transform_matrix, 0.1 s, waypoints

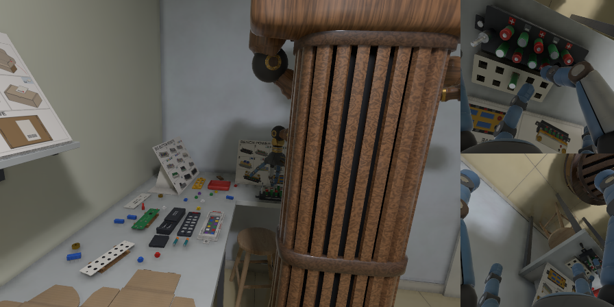R 428 -350 287, 0 0 -100, 0 100 0, 195, tips 0 -110 179, 109 0 179, 0 109 179, -109 0 179. L 497 141 87, 1 1 -100, -91 41 -1, 22, tips 0 21 179, 140 0 163, 0 -21 179, -142 0 161. Base. Camera -856 294 553, 97 7 -23, 9 -100 4
right matrix: -1.000 0.001 -0.001 0.428 0.001 1.000 -0.001 -0.350 0.001 -0.001 -1.000 0.287; gripper: 0.195; thumb: 0.000 -0.110 0.179; index: 0.109 0.000 0.179; middle: 0.000 0.109 0.179; ring: -0.109 0.000 0.179
left matrix: -0.412 -0.911 0.014 0.497 -0.911 0.412 0.012 0.141 -0.017 -0.007 -1.000 0.087; gripper: 0.022; thumb: 0.000 0.021 0.179; index: 0.140 0.000 0.163; middle: 0.000 -0.021 0.179; ring: -0.142 0.000 0.161
base: 0.000 0.000 0.000

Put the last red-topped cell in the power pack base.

right matrix: -1.000 0.000 -0.002 0.429 0.000 1.000 0.002 -0.350 0.002 0.002 -1.000 0.286
left matrix: 0.171 -0.985 0.006 0.526 -0.985 -0.171 0.005 0.118 -0.004 -0.007 -1.000 0.086; gripper: 0.025; thumb: 0.000 0.022 0.179; index: 0.145 0.000 0.158; middle: 0.000 -0.023 0.179; ring: -0.145 0.000 0.158
base: 0.001 0.000 0.000
